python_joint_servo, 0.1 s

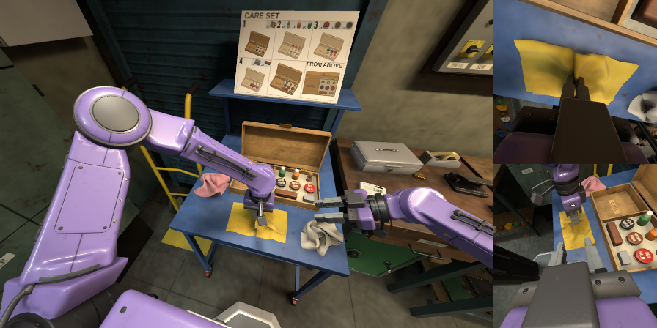R joints 105 73 70 121 -23 -54 -52, 432 -116 977, 2 85 -53, 100 -2 1, 38. L joints 130 13 41 110 -41 -56 87, 435 65 855, 1 0 -100, 10 -99 0, 9. Torso joints 691. Base. Camera 129 22 1411, 69 20 -69, 27 -96 0
right.servo_j([1.841, 1.273, 1.222, 2.108, -0.401, -0.945, -0.912])
right.gripper.move(0.038)
left.servo_j([2.266, 0.234, 0.722, 1.918, -0.716, -0.983, 1.516])
left.gripper.move(0.009)
torso.move(0.691)
base.move(0.000, 0.000, 0.000)

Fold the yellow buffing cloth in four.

right.servo_j([1.840, 1.273, 1.222, 2.108, -0.402, -0.944, -0.913])
left.servo_j([2.316, 0.256, 0.743, 1.924, -0.650, -1.042, 1.502])
left.gripper.move(0.004)
